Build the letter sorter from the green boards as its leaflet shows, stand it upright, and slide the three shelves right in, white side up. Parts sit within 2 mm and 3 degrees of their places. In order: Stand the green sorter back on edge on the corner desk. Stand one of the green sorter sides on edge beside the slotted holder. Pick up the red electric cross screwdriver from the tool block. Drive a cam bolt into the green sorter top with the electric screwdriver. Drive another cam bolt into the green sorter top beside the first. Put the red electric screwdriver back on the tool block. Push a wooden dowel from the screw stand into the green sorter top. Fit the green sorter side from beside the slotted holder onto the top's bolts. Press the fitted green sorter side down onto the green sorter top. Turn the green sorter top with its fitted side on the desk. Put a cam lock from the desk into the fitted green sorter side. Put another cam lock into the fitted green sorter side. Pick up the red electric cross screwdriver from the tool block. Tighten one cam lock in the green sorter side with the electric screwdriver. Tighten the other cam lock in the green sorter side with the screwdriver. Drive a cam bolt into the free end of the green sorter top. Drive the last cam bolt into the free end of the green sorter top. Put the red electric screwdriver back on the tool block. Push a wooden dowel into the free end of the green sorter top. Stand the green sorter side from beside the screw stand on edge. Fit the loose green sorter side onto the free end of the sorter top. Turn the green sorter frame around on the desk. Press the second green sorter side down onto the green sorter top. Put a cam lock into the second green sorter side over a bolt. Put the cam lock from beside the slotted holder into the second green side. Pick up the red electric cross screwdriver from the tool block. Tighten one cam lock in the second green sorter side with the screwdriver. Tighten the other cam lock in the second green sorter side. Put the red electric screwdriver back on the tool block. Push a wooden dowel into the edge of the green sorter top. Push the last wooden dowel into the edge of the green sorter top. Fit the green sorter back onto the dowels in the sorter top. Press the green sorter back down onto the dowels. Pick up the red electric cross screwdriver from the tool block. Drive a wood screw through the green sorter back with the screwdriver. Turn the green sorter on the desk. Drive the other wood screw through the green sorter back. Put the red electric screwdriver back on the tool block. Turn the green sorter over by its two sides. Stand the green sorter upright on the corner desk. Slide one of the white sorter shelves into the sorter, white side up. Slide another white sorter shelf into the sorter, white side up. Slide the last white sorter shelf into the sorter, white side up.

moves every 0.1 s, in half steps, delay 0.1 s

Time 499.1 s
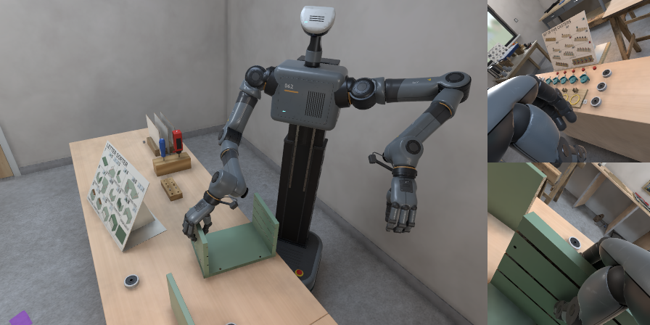C533 R466705445498600498415497448024t518528623i526569624m506567623r486565620e488662550 L610657416497599489523512597031t517477624i526429624m506430624r485430621e682584502

R499442506t499495500i500502500 L441514527498516500500
R504426504500496500500 L441512527498514500500
R515430508500486500500 L441512527500514502500
R526446517500472500500 L441514527500516502500
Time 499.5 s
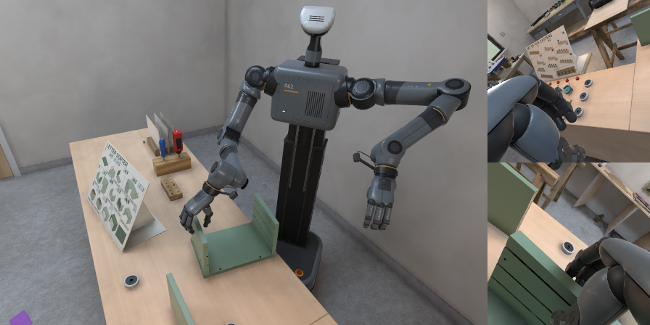C533 R466694446499600498415498447037t517520623i526573624m506573624r485573621e487662550 L599660421496599488533513594031t517477624i526429624m506430624r485430621e680587498

R535468526498454500500 L441514527500516500500
R544482531496442498500e471506562 L439512527500514500500
R548490535498440498500 L441512527500514500500
R551492536498438498500 L441514527500516500500e481524472
